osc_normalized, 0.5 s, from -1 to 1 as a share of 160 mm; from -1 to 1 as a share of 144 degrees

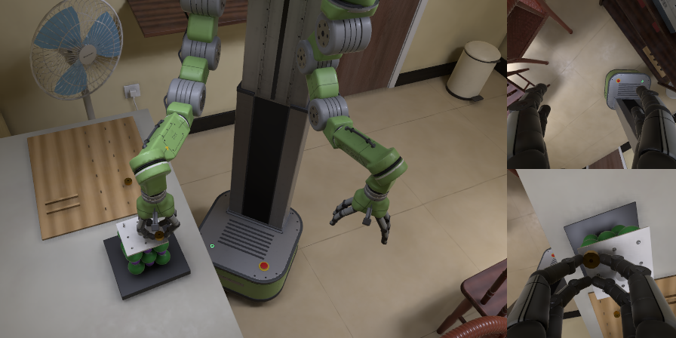R 574 -94 979, 0 0 -100, 53 -85 0, 19, tips 18 -18 146, 18 18 147, -18 7 142, -18 -7 142. L 334 411 987, 0 0 -100, 0 -100 0, 126, tips 18 74 147, 18 -74 147, -18 -74 147, -18 74 147. Base. Camera 1144 318 1993, -65 -19 -74, -37 93 8

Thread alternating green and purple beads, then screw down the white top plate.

[-0.001, 0.098, 0.000, -0.002, -0.001, -0.379, 0.93, 0.000, 0.000, 0.000, 0.000, 0.000, 0.000, 0.000, 0.000, 0.000, 0.000, 0.000, 0.000, 0.000, 0.000, 0.000, 0.000, 0.000, 0.000, -1.00, 0.000, 0.000, 0.000, 0.000, 0.000, 0.000, 0.000, 0.000, 0.000, 0.000, 0.000, 0.000, 0.000, 0.000, 0.000]
